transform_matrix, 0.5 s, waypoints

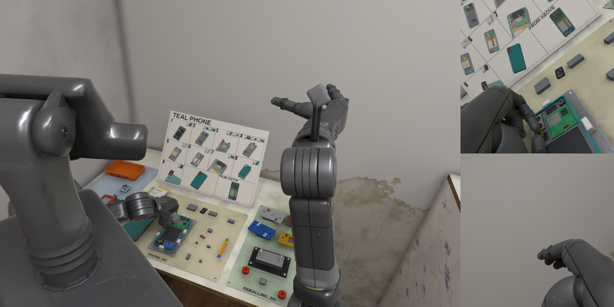R 457 31 591, 38 92 0, 92 -38 10, 96, tips 15 -12 123, 21 106 124, 4 106 125, -13 107 122, -28 104 102. L 354 404 24, 14 7 -99, -87 -47 -16, 0, tips 17 -36 106, 18 -57 108, 6 -44 67, -10 -42 60, -21 -40 54. Base. Camera -33 -291 814, 57 62 -54, 75 -66 5
right matrix: -0.093 0.920 0.381 0.457 0.042 -0.378 0.925 0.031 0.995 0.102 -0.003 0.591; gripper: 0.096; thumb: 0.015 -0.012 0.123; index: 0.021 0.106 0.124; middle: 0.004 0.106 0.125; ring: -0.013 0.107 0.122; little: -0.028 0.104 0.102
left matrix: 0.472 -0.870 0.141 0.354 -0.881 -0.467 0.071 0.404 0.004 -0.158 -0.987 0.024; gripper: 0.000; thumb: 0.017 -0.036 0.106; index: 0.018 -0.057 0.108; middle: 0.006 -0.044 0.067; ring: -0.010 -0.042 0.060; little: -0.021 -0.040 0.054
base: 0.000 0.000 0.000

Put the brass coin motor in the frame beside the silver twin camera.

right matrix: -0.092 0.920 0.381 0.458 0.040 -0.378 0.925 0.032 0.995 0.101 -0.002 0.591
left matrix: 0.473 -0.869 0.142 0.354 -0.881 -0.468 0.073 0.404 0.003 -0.160 -0.987 0.018; thumb: 0.018 -0.038 0.105; index: 0.019 -0.055 0.107; middle: 0.006 -0.044 0.068; ring: -0.010 -0.041 0.059; little: -0.020 -0.040 0.055
